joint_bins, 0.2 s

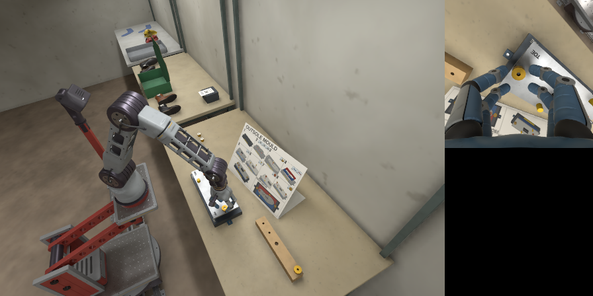R joints 39 27 113 1 40 -169, 688 -314 109, 1 0 -100, -64 77 -1, 33, tips 18 -25 146, 18 24 147, -18 24 147, -18 -24 146. Torso joints 378. Base. Camera 539 -878 1035, 22 68 -69, 91 -41 -11

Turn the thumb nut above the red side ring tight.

128 132 130 128 122 128 52 128 128 128 128 128 128 128 128 128 128 130 128 128 128 128 128
